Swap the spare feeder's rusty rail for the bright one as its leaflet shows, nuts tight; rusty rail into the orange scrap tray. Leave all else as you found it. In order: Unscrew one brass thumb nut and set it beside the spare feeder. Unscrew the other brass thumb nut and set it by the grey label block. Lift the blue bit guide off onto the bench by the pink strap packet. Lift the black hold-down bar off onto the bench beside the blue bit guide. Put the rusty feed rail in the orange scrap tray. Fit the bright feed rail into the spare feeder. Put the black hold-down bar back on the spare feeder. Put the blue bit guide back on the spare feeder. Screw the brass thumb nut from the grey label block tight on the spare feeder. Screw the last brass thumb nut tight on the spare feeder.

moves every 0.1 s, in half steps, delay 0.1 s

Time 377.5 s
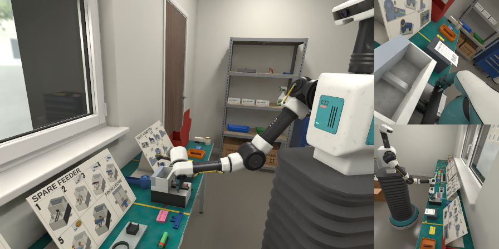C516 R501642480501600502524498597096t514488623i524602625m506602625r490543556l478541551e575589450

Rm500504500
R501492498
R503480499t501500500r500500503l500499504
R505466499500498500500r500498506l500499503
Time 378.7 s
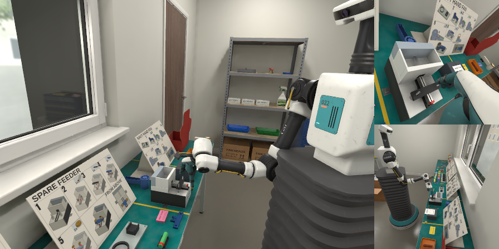C516 R508628467499600502461498592096t515488623i524606624m506606625r490540566l479539559e596599445

R500498439500404500500
R500498439500404500500
R498498438499404502500
R497500440497406501500
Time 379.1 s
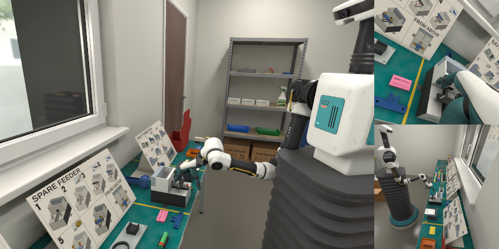C516 R508628453499600502407498537096t515488623i524606624m506606625r490540566l479539559e608601444

R497508444498406499500
R494520452498404499500
R489540465497404501500
R484558481497406501500
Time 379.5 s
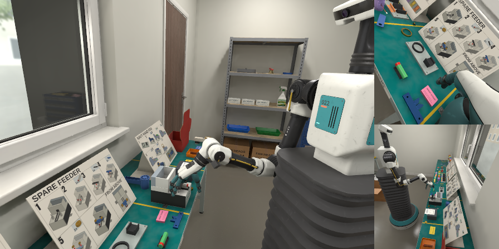C516 R507631442498600501405498468096t515488623i524606624m506606625r490540566l479539559e608601451

R481576493498408499500
R478582501498412499500
R479576504497422498500
R482564506498434499500
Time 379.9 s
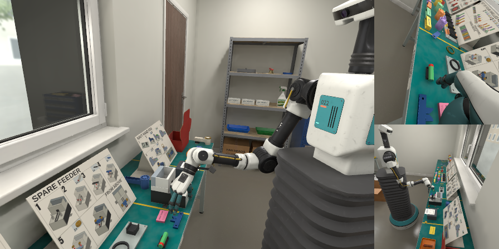C516 R503648441499600499445499416096t515488623i524606624m506606625r490540566l479539559e596598462

R488548504497452501500
R495534501499468502500
R498522499500482500500
R501514498
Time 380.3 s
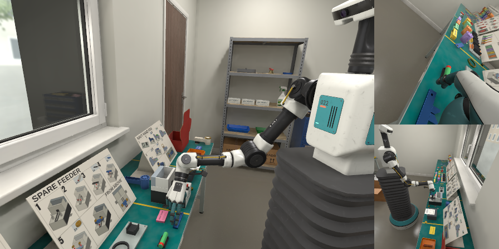C516 R500658442499600498473498404096t515488623i524606624m506606625r490540566l479539559e581592462

R503506499
R503500499
hold
hold
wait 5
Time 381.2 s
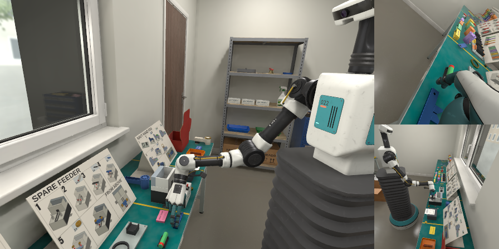C516 R500660442500600498476498403096t515488623i524606624m506606625r490540566l479539559e579591461

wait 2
R501506498
R501514498
R501516498
R500512500
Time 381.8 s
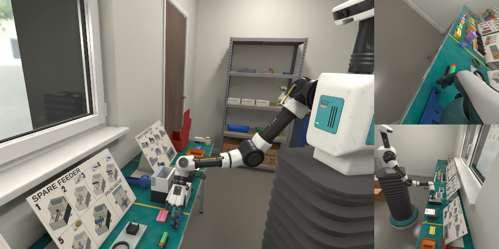C516 R500662442500600498476498403096t515488623i524606624m506606625r490540566l479539559e578590461

R500508500
R503506499
hold
hold
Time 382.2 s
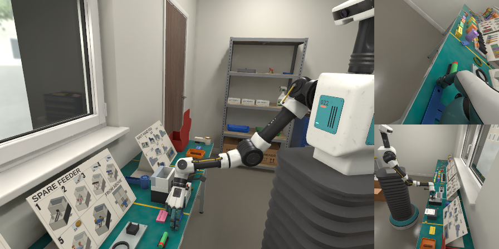C516 R500665442500600498476498403096t515488623i524606624m506606625r490540566l479539559e576589460

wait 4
Rt500506501i500497501m500496500
Rt500509502i500495501m500495500
Rm500494501
Rt500504501i500499500m500494500
Rm500499500
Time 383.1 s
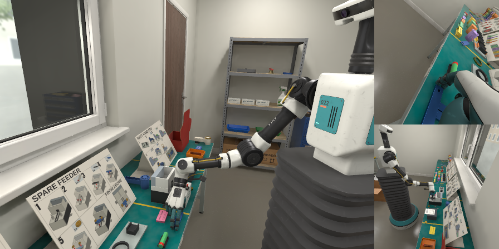C516 R500665442500600498476498403096t515491623i524604625m506603625r490540566l479539559e577589460

Rt500510502i500495501m500497500r500500499
Rt500516503i500491502m500494501r500500497l500501498
Rt500520503i500490502m500491501l501500497
Rr500500497l501501497
R501488498r500500497l501501498
R501474498500502500500r500500497l500500498
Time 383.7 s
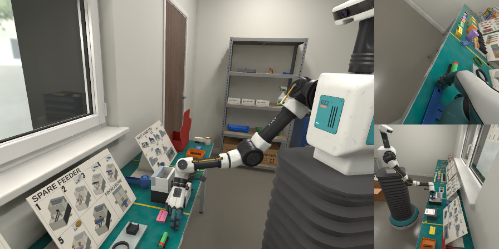C516 R500665442500600498476498403096t515492624i524602625m506603625r490540563l479540556e577589460

R505456499499518502500t501519502i499491502r500500497l500500498
R512442496499538502500
R518434494500552500500r500501497l500501498
R519424493500566500500
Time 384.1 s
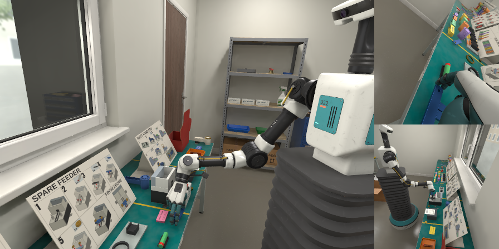C516 R501657442499600498463498407095t515493624i524603625m506603625r490540559l479540554e585594463

R521422492500576500500
R521422496500586500500t501518503i499490503r499501499l500501498
R518424501500592500500
R511438516500596500500
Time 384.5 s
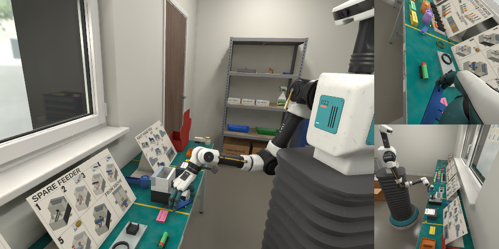C516 R504643441498600498426498433095t515493624i524603625m506603625r490541557l478541552e602600460

R504460533502596501500r500501499
R497480547503596499500
R492492556503596499500
R490496559503596499500
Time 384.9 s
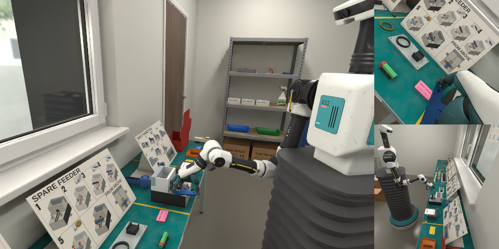C516 R506632448498600499400498506095t515492624i523603625m506603625r490542556l478542551e609602448

R488498558503596499500
R487498560501596498500
R489498561501596498500
R490498559503594499500
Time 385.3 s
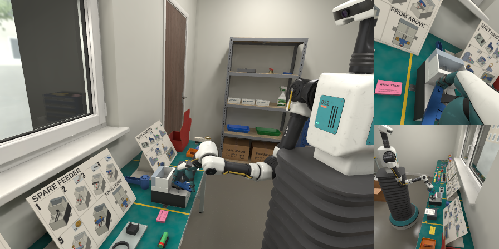C516 R504632459498600501422498563095t515492624i523603625m506603625r490542556l478542551e601600445

R489496557503590499500
R491496553503582499500
R494496545501570498500
R495496535501556498500
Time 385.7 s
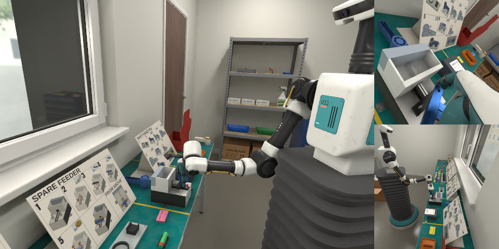C516 R502632473499600502486498599095t515492624i523603625m506603625r490542556l478542551e586595448

R496494526501544498500
R499498518500530500500
R500502512500520500500
R501504505t499518502i500490502r500501500
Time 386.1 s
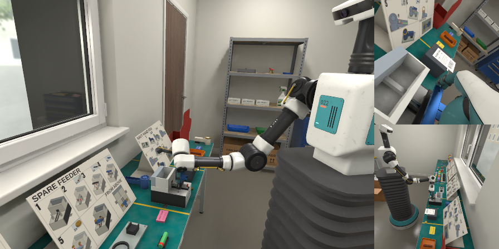C516 R500632480500600502520498598095t515493624i523603625m506603625r490542556l478542551e576590450

R503506499
R504502498500500500500
R502498497
R501496498
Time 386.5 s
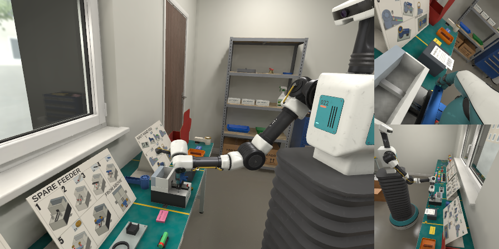C516 R501634481501600502524498597095t514492624i524602625m506603625r490543556l478542551e575589451

Rt501518502
hold
R501498498
R501500498
R502502497
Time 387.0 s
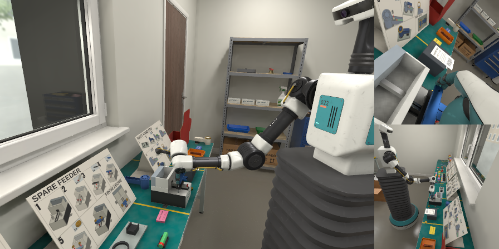C516 R500635481501600502524498597095t514493624i524602625m506603625r490543556l478542551e575589451

R504502498t502518503
R503504499
R503504499
R501508498
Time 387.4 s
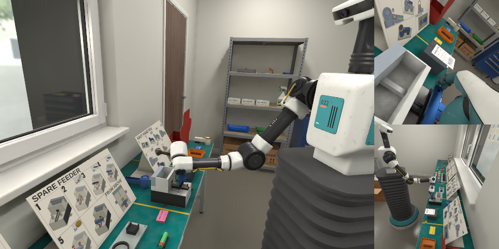C516 R500636480501600502524498597095t515492624i524602625m506603625r490543556l478542551e575589450

R501510498
R501510498
R503508499
R503506499
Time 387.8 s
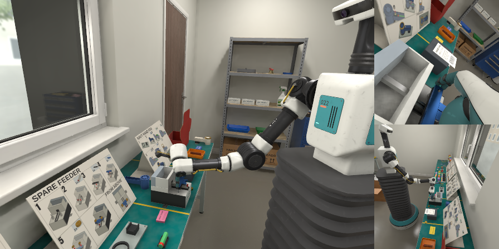C516 R500639480501600502524498597095t515492624i524602625m506602625r490543556l478542551e575589450

R503504499
hold
hold
Rt501515502i499493502m500494501
Rt500505501i500497500m500498500
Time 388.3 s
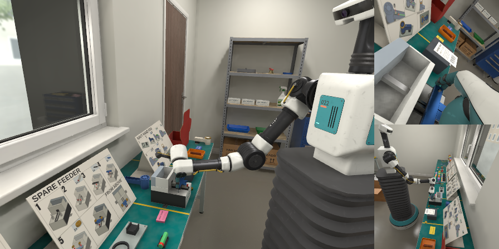C516 R500640481500600502524498597096t515492624i524602625m506602625r490543556l478542551e575589450

Rt500499500i500501500m500501500
Rt500497500i500503500m500503500
R502498497500498500500t500496499i500503499m500504500
R502494497
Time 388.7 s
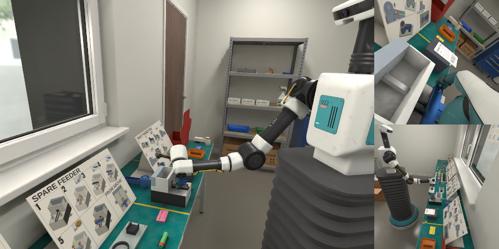C516 R500640481500600502524498597096t515489623i524605625m506605625r490543556l478542551e575589450

R503486499m500501500
R503480499i500503499
R501476498500502500500r500499501l500500501
R501478498r500498503l500498504
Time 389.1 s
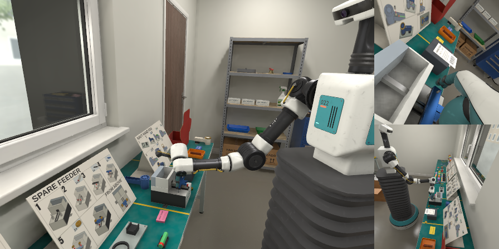C516 R500638480500600502523498597096t515487622i524604625m506607625r490543556l478542551e575589451

R503484499t500501500r500499503l500499503
Rr500499506l501498505
Ri500499500r500499505l501500503
Rr500500504l500500503
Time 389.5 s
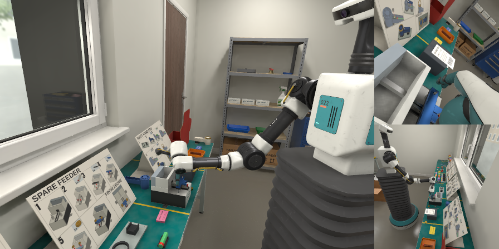C516 R500636481501600502524498597096t515487622i524606624m506607625r490541562l478540556e575589451

R504494498t500510502i500495501m500493500r500499503l500499503
R512488496t500516502i500490500m500487500
R524484496502498501500m500487500
R539482512502492501500i500494498m500488500r500500501
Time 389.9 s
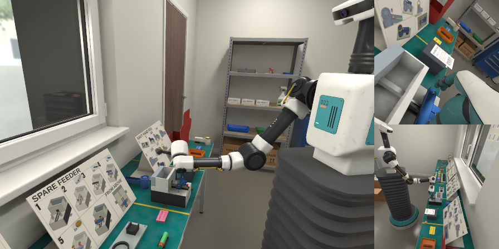C516 R501635480501600502524498597088t515496624i523597627m506600625r490540565l478539559e576589451

R551482536500484500500i500492499m500488500
R553488567500480500500t500502498i500488500m500488500
R545494588500476500500t500508499i500487500m500488500
R540496597500474500500t500511500i500488500m500488500
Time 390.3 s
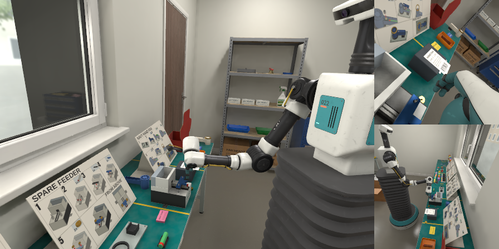C516 R512632491500600502512498599061t515506624i523582625m506582625r490540566l478539559e587595458

R535496596500476500500t500512500i500495500m500495500
R535496596500476500500t500511500i500495500m500496500
R537496597500476500500t500501500i500498500
R537494597498476499500t500504499i500494499m500494499r500501498l501501498
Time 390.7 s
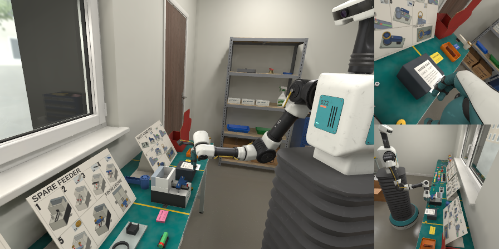C516 R519632512499600502493498600038t515520624i523573625m506573625r490540566l478539559e600594481

R536494599498476499500t500501500i500499500m500499500r500501500l501500500
R534496598500474500500t500508499i500498500m500498500r500500499l500500499
R535496596500474500500t500501500i500501500m500501500r500500501l500500501
R533496595500476500500m500501500
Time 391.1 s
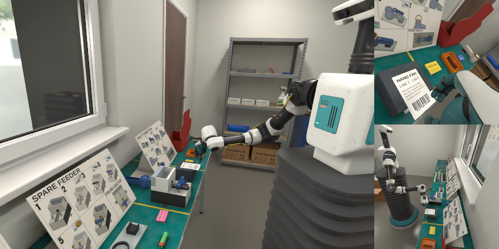C516 R527632533500600501474499597031t515524624i523570625m506570625r490540565l479539559e613580508

R532500597500474500500r500500501
R525514590498466499500
R516532582498456499500
R500556561500450500500
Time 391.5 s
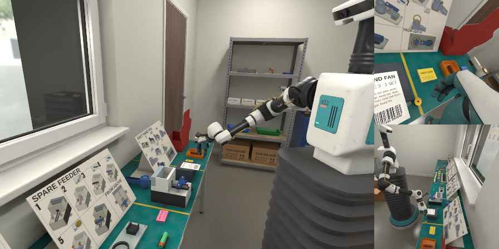C516 R532634551500600500457500590034t515522624i523571625m506571625r490540566l479539559e618553527

R488574535501448503500
R481578512501452503500
R480566502502458501500
R482552496502468501500
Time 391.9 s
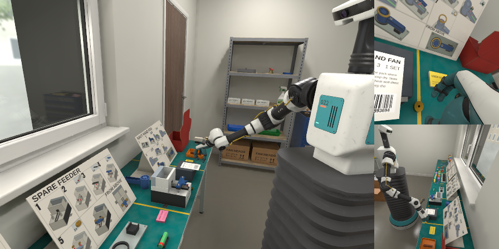C516 R530650561500600499425501566034t515522624i523571625m506571625r490540566l479539559e619565521

R487538494502478501500
R493526496
R498516496502496501500
R500508496
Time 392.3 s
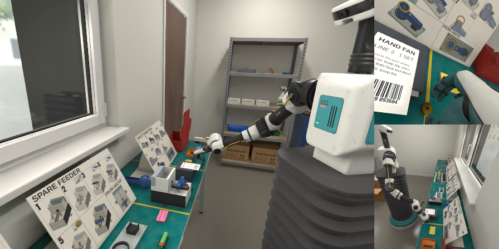C516 R528658561500600500417500556034t515522624i523571625m506571625r490540566l479539559e613574514

R500500496500500500500
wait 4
R500496496
hold
R500496496
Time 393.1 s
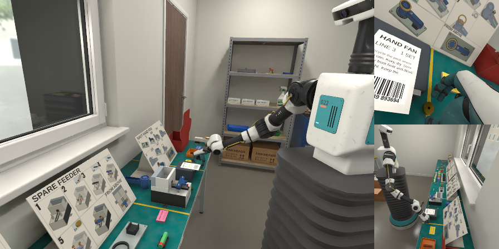C516 R528659561500600500417500555034t515522624i523571625m506571625r490540566l479539559e612575513

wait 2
R500500496500492500500
R500504496500486500500
R499508497500488500500
R499510497500492500500
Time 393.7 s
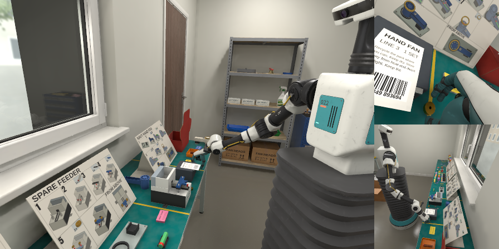C516 R528660561500600500414500551034t515522624i523571625m506571625r490540566l479539559e612575513

R500510496500494500500
R502508497
R502506497
R502502497
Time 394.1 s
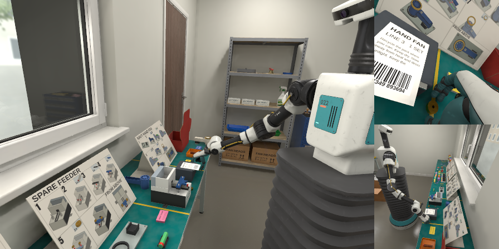C516 R528663561500600500412500547034t515522624i523571625m506571625r490540566l479539559e609576511

R502500497
hold
hold
hold
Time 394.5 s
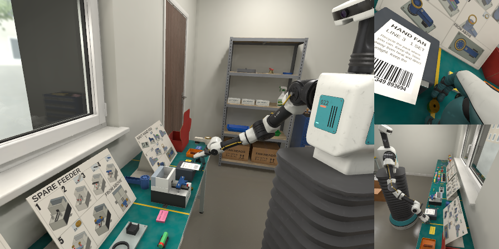C516 R528664561500600500412500547034t515522624i523571625m506571625r490540566l479539559e608577510

Rt500511500i500490500m500489500
hold
Rt500511500i500490500m500490500
Rt500503499i500500499m500500499r500500499
Rt501510496i499498498m500497497r500500497l500500498
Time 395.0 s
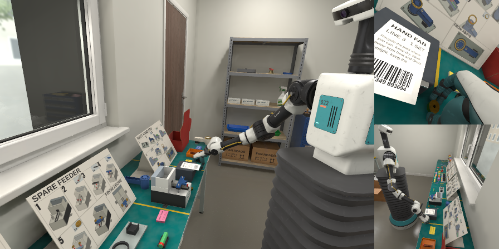C516 R528664561500600500412500547019t515529624i524563625m506563626r490540566l479539559e608577510

Rt502518494i499494498m500493496l501500497
R500488496i499492498r500500497
R500476496t501516495i499490498m500491497r500500497l501501497
R501454498t501516495i498490497m499490496r500500497
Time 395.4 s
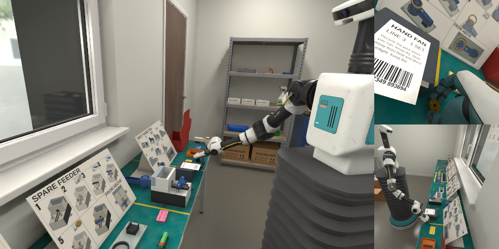C516 R528664561500600500412500547017t516532623i524564625m506563625r490540563l479539557e609577511

R501432498r500500497l500500498
R501412498r500500497l500500498
R502400497
R497406486500492500500m500492497r500501498l500501498
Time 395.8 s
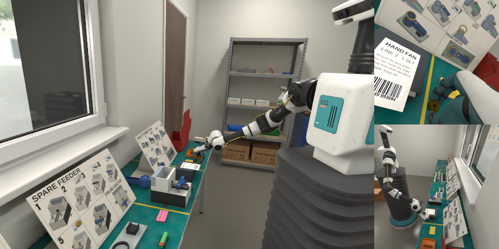C516 R528654561500600500412500547017t515531624i523563625m505562625r490540560l479540554e616567520

R493428473500478500500
R490444466500470500500
R489452468500470500500r499501499l500501499
R490466463498470499500
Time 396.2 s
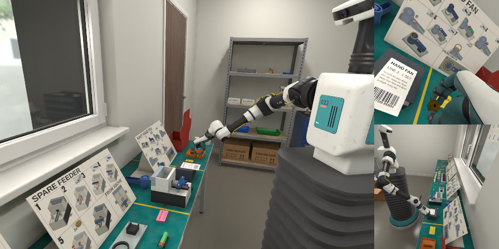C516 R526636557499600501406499535017t515531624i523563625m505562625r491541558l479541552e616544531

R492484463498470499500
R495490466498470499500r500501499
R494492468500470500500
R493492470500472500500
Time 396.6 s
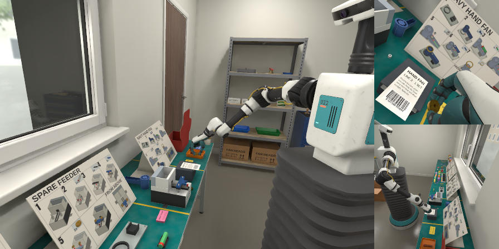C516 R524632551500600500401500514017t515531624i523563625m505562625r490542557l478542551e610534533

R494492468501472498500
R493492465501470498500
R492494463501466498500
R491494457500462500500
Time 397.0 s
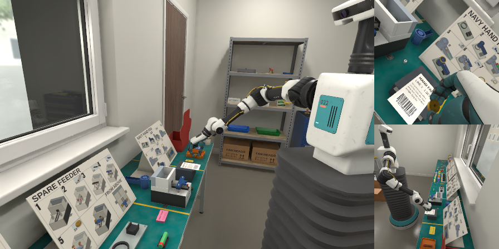C516 R522632545500600500400500493017t515531624i523563625m505562625r490543556l478542551e608534532

R489494456500462500500
R488496458500462500500
R486496454500456500500
R479496438500438500500t500517495
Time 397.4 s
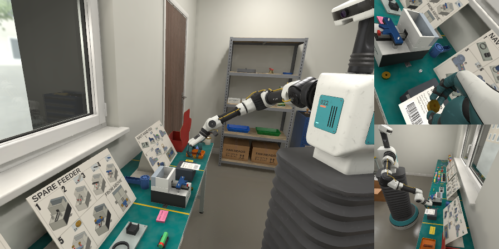C516 R519632537500600500406500465017t515531624i523563625m505562625r490543556l478542551e608541531

R472496422500424500500
R470498414500416500500
R470498411501412498500
R469496409501410498500
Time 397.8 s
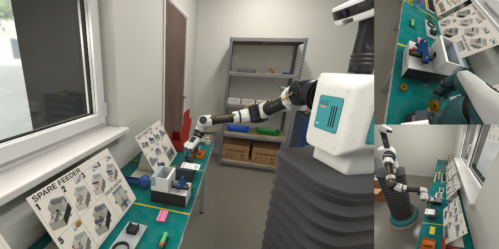C516 R515632524500600500430500429017t514531624i523563625m505562625r490543556l478542551e601560521

R469496409501410498500
R471496417501416498500
R476496424501424498500
R482494437501436498500
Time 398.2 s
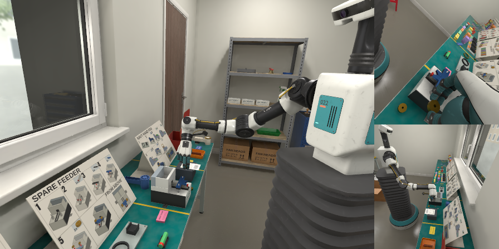C516 R507632503499600500495500400017t514531624i523563625m505562625r490543556l478542551e578571501

R487496448501448498500
R491496462503460499500
R496498472503470499500
R500502484501482498500
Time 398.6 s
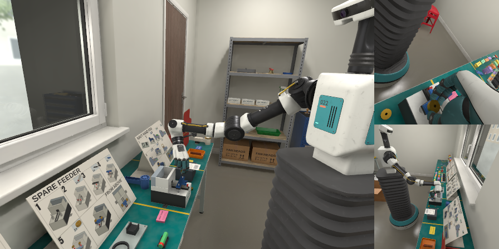C516 R503632492500600500535500406017t514531624i523563625m505562625r490543556l478542551e563569485

R502506492500492500500
R502506497502498501500
R504506498
hold
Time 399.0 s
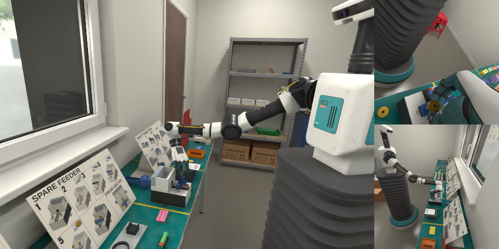C516 R502633490500600500543500410017t514531624i523563625m505562625r490543556l478542551e558566481

hold
hold
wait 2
R507496497
hold
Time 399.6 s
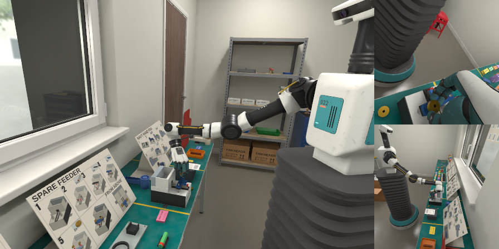C516 R502634490500600500543500410017t514531624i523563625m505562625r490543556l478542551e558566480

R505496499
hold
hold
R505496499
hold
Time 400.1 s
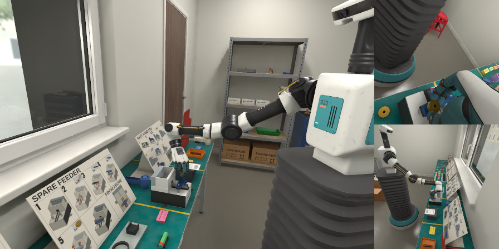C516 R502634490500600500543500410017t514531624i523563625m505562625r490543556l478542551e559567480

R505498499
R505500499
R505500496
R505500496
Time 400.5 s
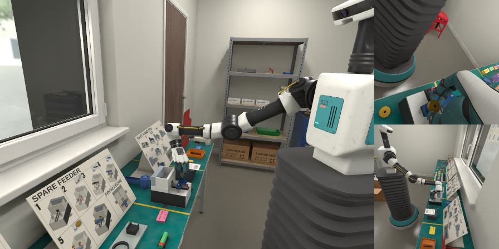C516 R503635490500600500543500410017t514531624i523563625m505562625r490543556l478542551e559567481

R504500498
R504500498
R504498498t502517494m501492497
R504498498
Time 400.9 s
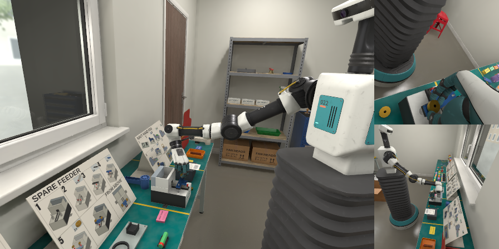C516 R503636490500600500543500410017t514531624i523563625m505562625r490543556l478542551e558566480

hold
hold
R504496498500512500500t502520493i499489496m499490496
R503496499500526500500t503522492i499488496
